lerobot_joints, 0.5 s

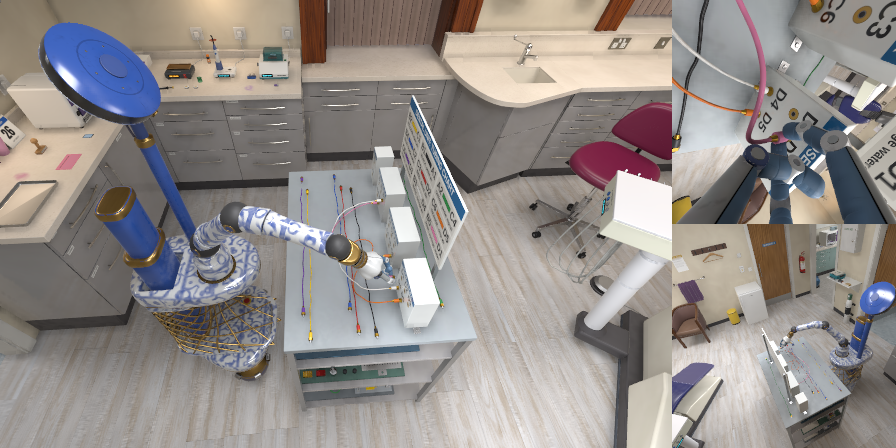R joints 33 34 13 65 16 41 -35, 725 -235 1040, 71 0 -71, 71 2 71, 17, tips 0 28 101, 11 1 145, -11 -1 145. Torso joints 410. Base. Camera 489 -797 1968, 6 65 -75, 100 -7 2
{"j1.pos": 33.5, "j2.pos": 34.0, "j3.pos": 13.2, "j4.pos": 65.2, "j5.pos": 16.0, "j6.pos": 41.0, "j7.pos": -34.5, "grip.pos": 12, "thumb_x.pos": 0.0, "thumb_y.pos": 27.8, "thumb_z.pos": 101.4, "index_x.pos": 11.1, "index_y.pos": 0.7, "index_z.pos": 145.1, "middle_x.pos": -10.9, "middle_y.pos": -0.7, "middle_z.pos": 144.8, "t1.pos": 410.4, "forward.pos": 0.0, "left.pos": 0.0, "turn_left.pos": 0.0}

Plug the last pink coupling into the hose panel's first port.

{"j1.pos": 37.7, "j2.pos": 35.7, "j3.pos": 19.4, "j4.pos": 70.4, "j5.pos": 20.4, "j6.pos": 33.8, "j7.pos": -44.2, "grip.pos": 2, "thumb_x.pos": 0.0, "thumb_y.pos": 28.8, "thumb_z.pos": 102.4, "index_x.pos": -6.9, "index_y.pos": -2.1, "index_z.pos": 135.3, "middle_x.pos": 7.1, "middle_y.pos": -1.7, "middle_z.pos": 135.8, "t1.pos": 410.4, "forward.pos": -0.2, "left.pos": 0.0, "turn_left.pos": 0.0}
